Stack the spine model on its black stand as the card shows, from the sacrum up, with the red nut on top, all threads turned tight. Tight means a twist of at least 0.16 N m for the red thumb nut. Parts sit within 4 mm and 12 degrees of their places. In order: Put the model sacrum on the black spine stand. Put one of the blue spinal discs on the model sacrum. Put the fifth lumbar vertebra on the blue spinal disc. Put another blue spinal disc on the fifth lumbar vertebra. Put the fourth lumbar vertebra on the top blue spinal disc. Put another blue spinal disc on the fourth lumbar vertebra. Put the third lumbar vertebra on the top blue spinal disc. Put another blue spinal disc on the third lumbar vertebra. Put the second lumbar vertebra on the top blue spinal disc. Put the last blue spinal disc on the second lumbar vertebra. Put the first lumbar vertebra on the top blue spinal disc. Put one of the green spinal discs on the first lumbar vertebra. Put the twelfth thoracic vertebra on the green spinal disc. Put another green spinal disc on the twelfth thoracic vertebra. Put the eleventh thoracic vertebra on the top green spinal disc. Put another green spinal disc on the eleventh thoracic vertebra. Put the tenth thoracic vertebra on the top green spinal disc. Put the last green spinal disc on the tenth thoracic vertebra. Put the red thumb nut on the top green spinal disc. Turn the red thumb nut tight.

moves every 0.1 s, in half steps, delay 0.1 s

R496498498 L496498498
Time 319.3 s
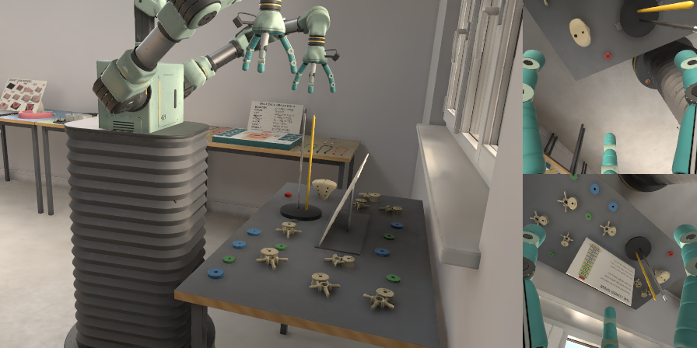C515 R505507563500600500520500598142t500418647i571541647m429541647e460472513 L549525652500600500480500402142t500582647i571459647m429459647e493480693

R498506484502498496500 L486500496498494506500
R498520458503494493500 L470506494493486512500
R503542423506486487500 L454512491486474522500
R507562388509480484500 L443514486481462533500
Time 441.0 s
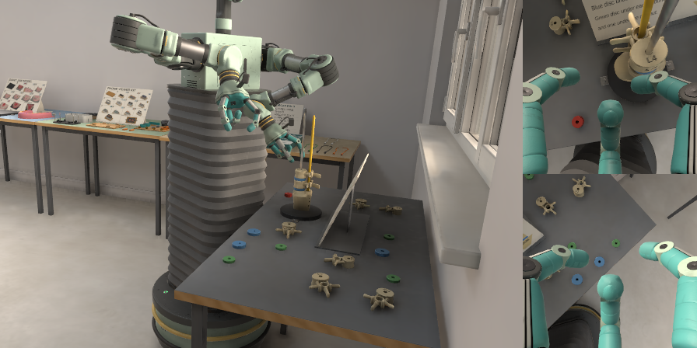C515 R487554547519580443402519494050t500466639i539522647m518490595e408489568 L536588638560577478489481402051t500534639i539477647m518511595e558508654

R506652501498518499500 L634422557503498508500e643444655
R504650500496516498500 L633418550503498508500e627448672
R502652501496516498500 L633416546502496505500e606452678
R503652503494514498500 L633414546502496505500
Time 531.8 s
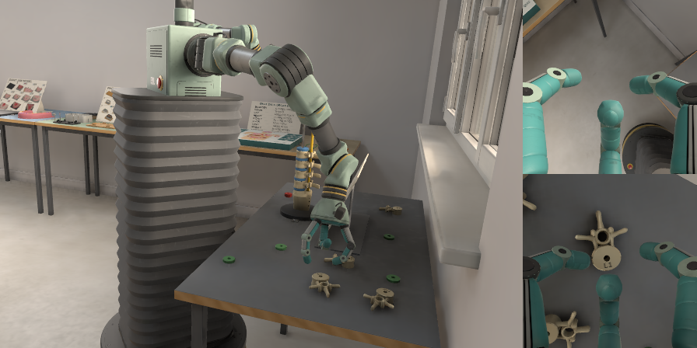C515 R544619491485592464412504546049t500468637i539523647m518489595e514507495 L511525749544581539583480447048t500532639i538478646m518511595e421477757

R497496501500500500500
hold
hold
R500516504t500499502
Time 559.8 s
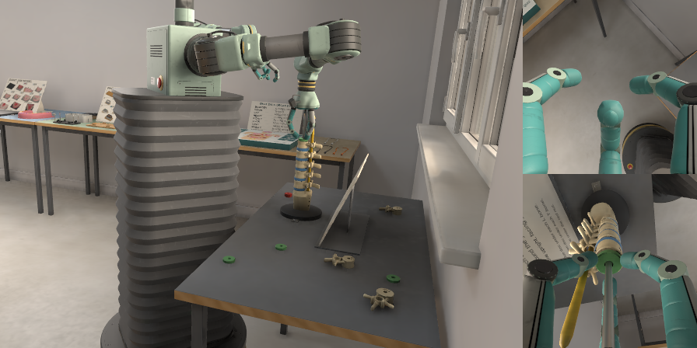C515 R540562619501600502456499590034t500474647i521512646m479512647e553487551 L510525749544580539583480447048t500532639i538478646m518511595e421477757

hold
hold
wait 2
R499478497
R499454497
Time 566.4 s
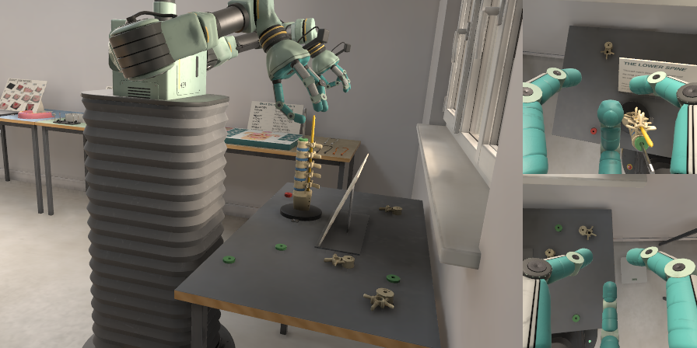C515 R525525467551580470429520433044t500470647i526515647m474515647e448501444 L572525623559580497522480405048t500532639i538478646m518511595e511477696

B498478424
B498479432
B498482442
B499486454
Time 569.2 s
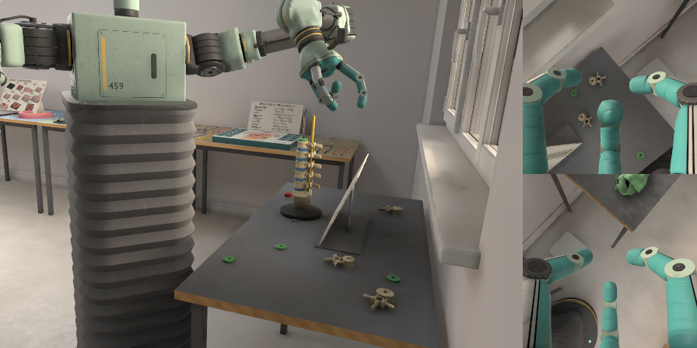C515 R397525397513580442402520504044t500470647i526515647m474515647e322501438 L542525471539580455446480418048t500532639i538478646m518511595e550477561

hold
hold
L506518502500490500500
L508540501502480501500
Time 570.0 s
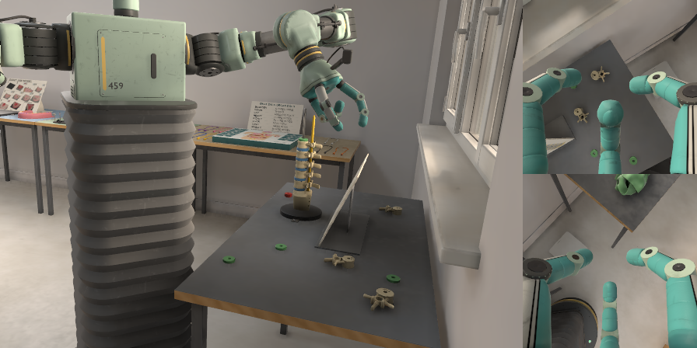C515 R397525397514580442402520504044t500470647i526515647m474515647e322501438 L545537471546582465464481409048t500532639i538478646m518511595e550479556

L527622503507426505500
L524616504506424507500
L520604504504424506500
L517596505501424507500
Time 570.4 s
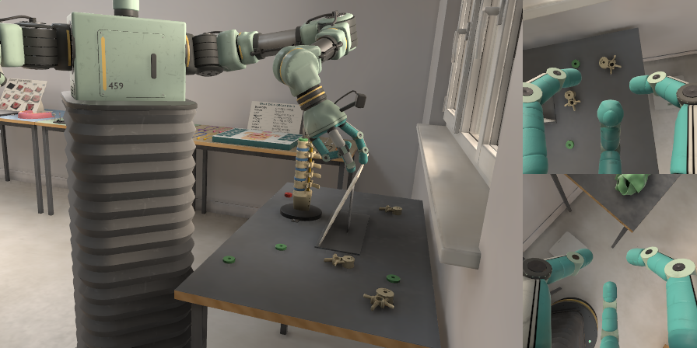C515 R397525397514580442402520504044t500470647i526515647m474515647e322501438 L550558472552585489505484401048t500532639i538478646m518511595e548483541

L515586506501424507500
L514578508501424507500
L511570509501424507500
L509562508499424506500
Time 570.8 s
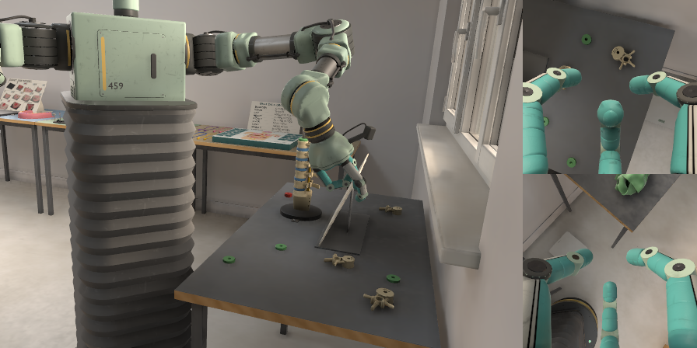C515 R397525397514580442402520504044t500470647i526515647m474515647e322501438 L552573473548587513548487413048t500532639i538478646m518511595e544489528

L507556509498424506500e478550454
L507550509498424506500e480550461
L506544511498424506500
L508540512498424506500
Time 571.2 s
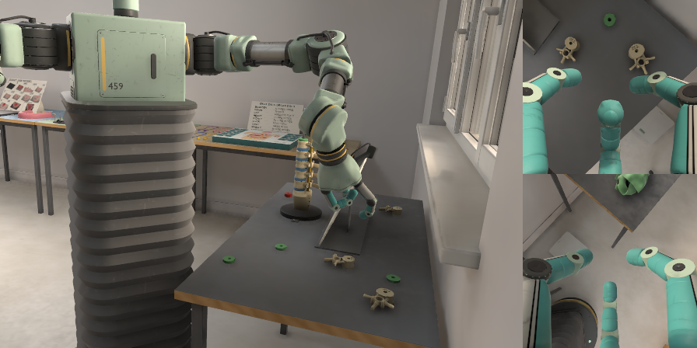C515 R397525397514580442402520504044t500470647i526515647m474515647e322501438 L554583475534588531581489442048t500532639i538478646m518511595e540496520

L505536513496424505500
L505534513496424505500
L505530513497424503500e488550488
L505528513497424503500
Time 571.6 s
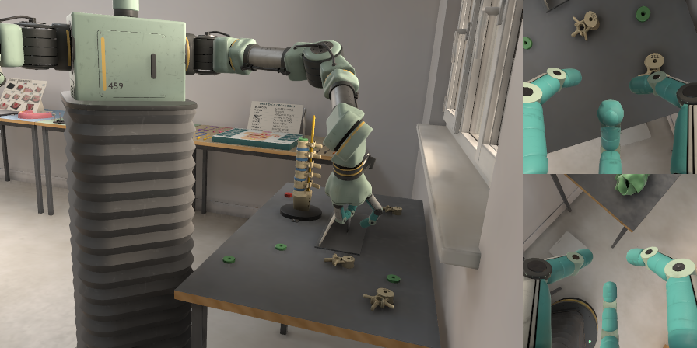C515 R397525397514580442402520504044t500470647i526515647m474515647e322500438 L554589477515590541598491483048t500532639i538478646m518511595e538503516

L505524513495426502500
L505522513495426502500e496550500
L507520514496424500500e496544505
L506518516497424501500e497546507
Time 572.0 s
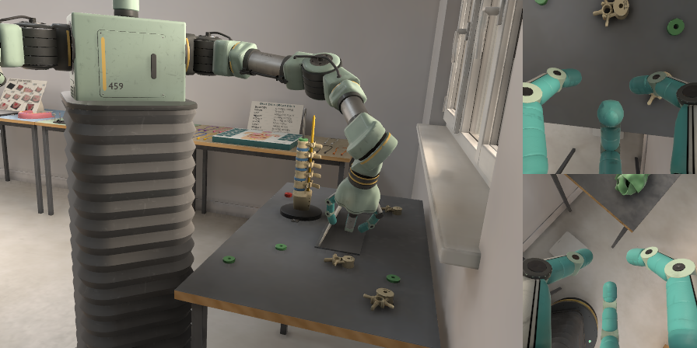C515 R397525397514580442402520504044t500470647i526515647m474515647e322501438 L555594479496591541596493527048t500532639i538478646m518511595e537510516

L506516516497424501500e499538508
L507514514496424500500e505536513
L507514514496424500500e508532521
L508512512496424498500e511534531
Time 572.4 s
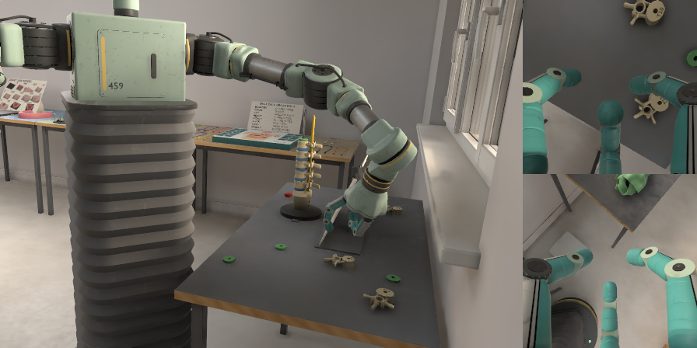C515 R397525397514580442402520504044t500470647i526515647m474515647e322500438 L556597480478591534575494566048t500532639i538478646m518511595e538516519

L510510513498424499500e511528531
L508510512498424499500e515526537
L511510511497422501500
L511510509498422499500
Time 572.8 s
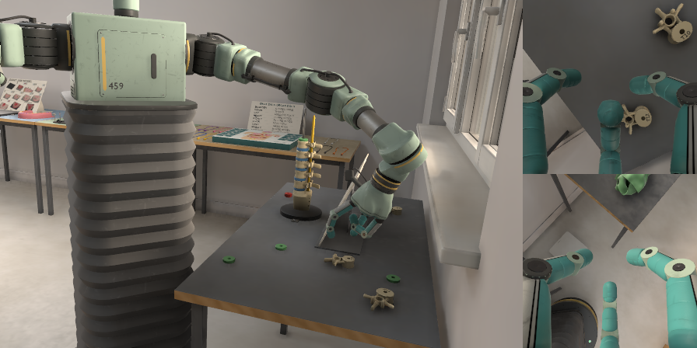C515 R397525397514580442402520504044t500470647i526515647m474515647e322501438 L557600481466592520540494592048t500532639i538478646m518511595e541520525

L513510510498424499500
L514508508498424499500
L514508508498424499500
L517508507498424499500
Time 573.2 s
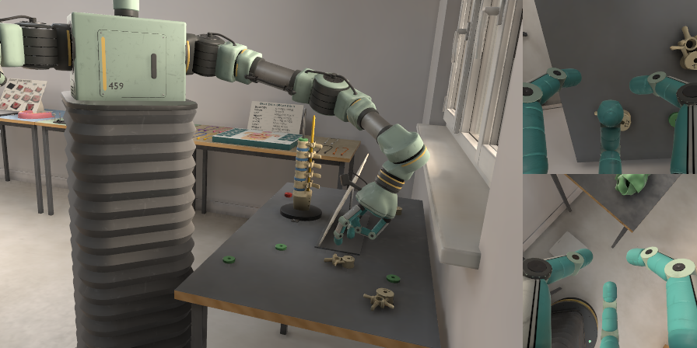C515 R397525397514580442402520504044t500470647i526515647m474515647e322501438 L559602482461592503496495600048t500532639i538478646m518511595e545521534

L517510505498424499500
L521510502498424499500
L522512501497424501500
L522512499497422501500
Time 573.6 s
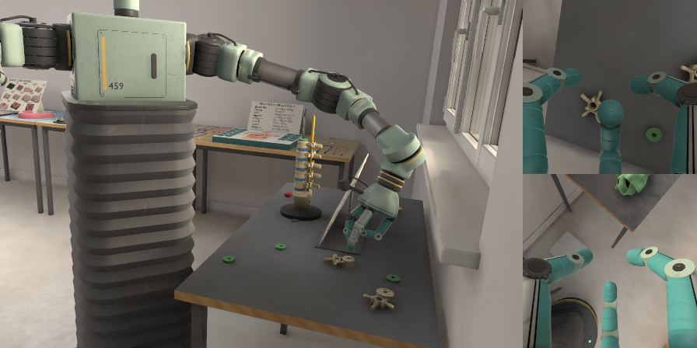C515 R397525397514580442402520504044t500470647i526515647m474515647e322501438 L563604482464592486453496588048t500532639i538478646m518511595e549521544

L525514498497422501500e508494536
L528514497500424500500
L530516496500424500500
L531520494500424500500
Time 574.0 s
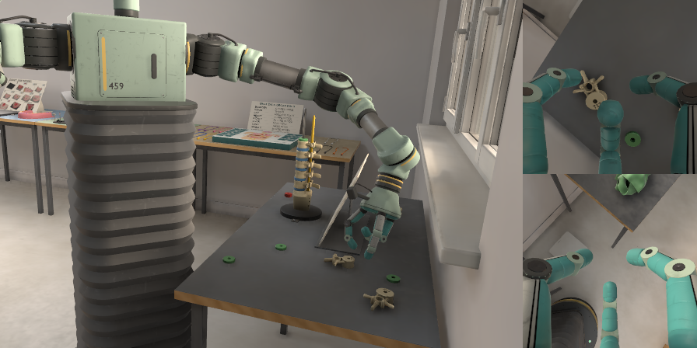C515 R397525397513580442402520504044t500470647i526515647m474515647e322501438 L568607481474592471420496559048t500532639i538478646m518511595e550520551

L532524492498424499500
L533528490498424499500
L533532490498426499500
L529534488498428499500
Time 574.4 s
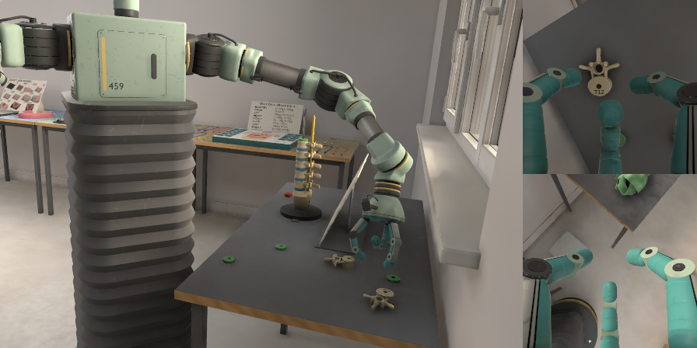C515 R397525397513580442402520504044t500470647i526515647m474515647e322501438 L574611479488592462402496519048t500532639i538478646m518511595e551520554

L524532491499440497500
L516526494501454498500e494500469
L508520497501468498500
L503512499500480500500
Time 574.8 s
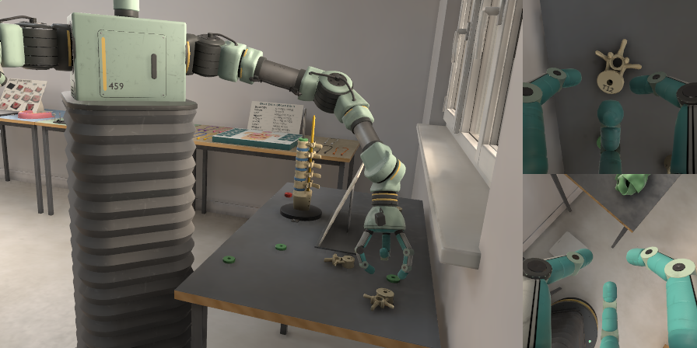C515 R397525397513580442402520504044t500470647i526515647m474515647e322501438 L578617477502592461401496486048t500532639i538478646m518511595e550521551

L500506500
L497502501500496500500
hold
hold
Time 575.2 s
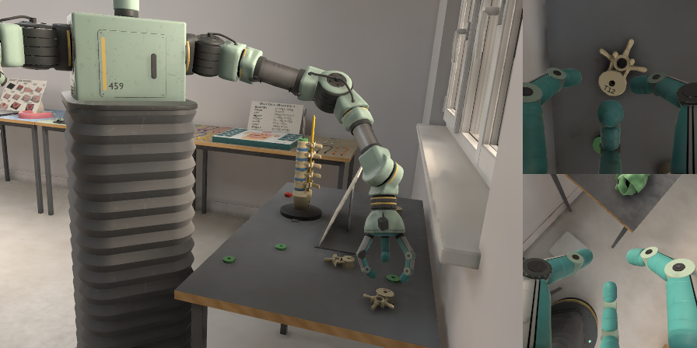C515 R397525397514580442402520504044t500470647i526515647m474515647e322501438 L579619477504592461402496479048t500532639i538478646m518511595e550521549

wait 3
L496496500
L494494499
hold
hold
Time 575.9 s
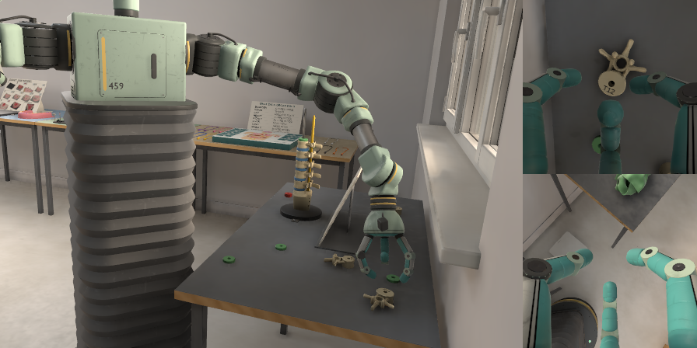C515 R397525397513580442402520504044t500470647i526515647m474515647e322501438 L579619477505592461402496479048t500532639i538478646m518511595e550520549

hold
L500516504
L503536508499500497500
L504554511
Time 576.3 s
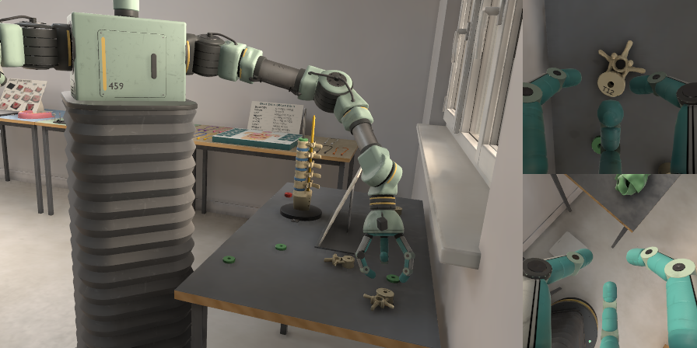C515 R397525397514580442402520504044t500470647i526515647m474515647e322501438 L579619477505592461402496479048t500532639i538478646m518511595e550520549

L504556511499502497500
L501548507
L498536506
L498524504
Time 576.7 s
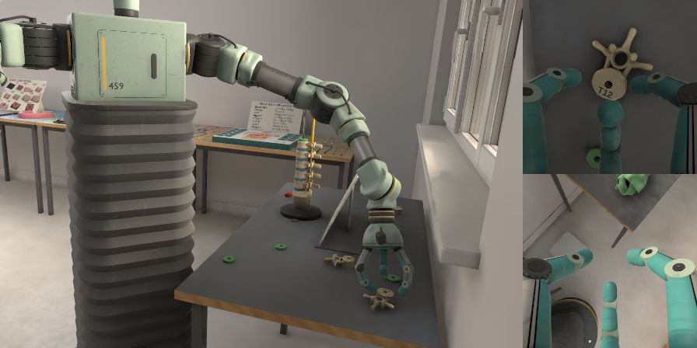C515 R397525397513580442402520504044t500470647i526515647m474515647e322501438 L580628478505592461402497480048t500532639i538478646m518511595e547529547

L497514501
hold
hold
Lt500499498
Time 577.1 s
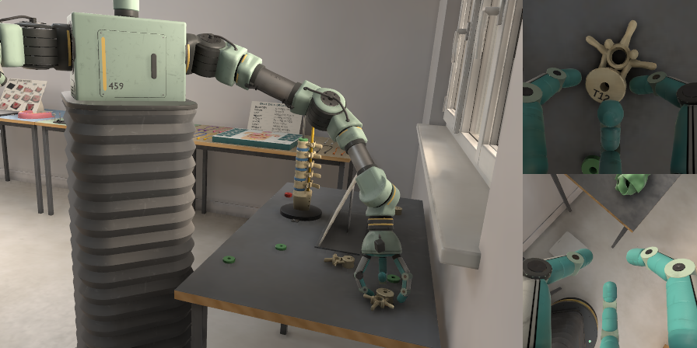C515 R397525397514580442402520504044t500470647i526515647m474515647e322501438 L580632478505592460402497480048t500532639i538478646m518511595e546533546

hold
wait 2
Lt500492499i491505501
Lt500492500
Li491505501
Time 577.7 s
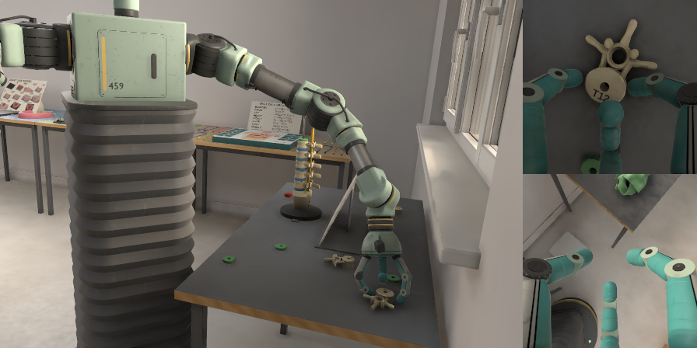C515 R397525397513580442402520504044t500470647i526515647m474515647e322501438 L580632478505592460402497480043t500527637i534480647m518511595e545533546

Li490506500
Li490506499
Lt500498497i489507498
Lt500498497
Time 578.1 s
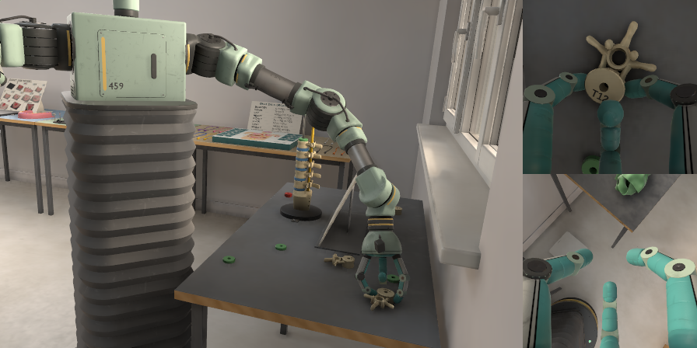C515 R397525397514580442402520504044t500470647i526515647m474515647e322501438 L580632478505592460402497480035t500525638i527484648m518511595e546533546

hold
Lt500495497
Lt500493496
hold
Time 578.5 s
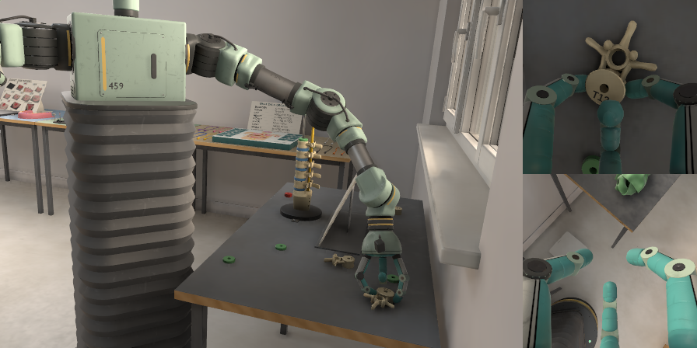C515 R397525397514580442402520504044t500470647i526515647m474515647e322501438 L580632478505592460402497480035t500525636i526484648m518511595e546532546

hold
L499478502
L495456502500502500500
L480436502500514500500
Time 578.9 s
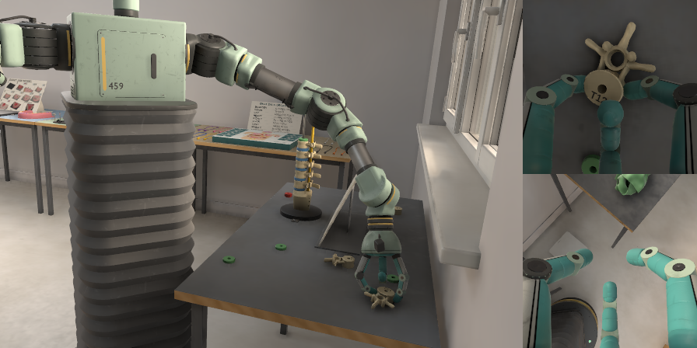C515 R397525397513580442402520504044t500470647i526515647m474515647e322501438 L580631478505592460402497480034t500524635i525482648m518511595e546532546

L457428503500530500500e523442527
L432428506500550500500e521448533
L413430506500564500500e517452531
L400434505500574500500
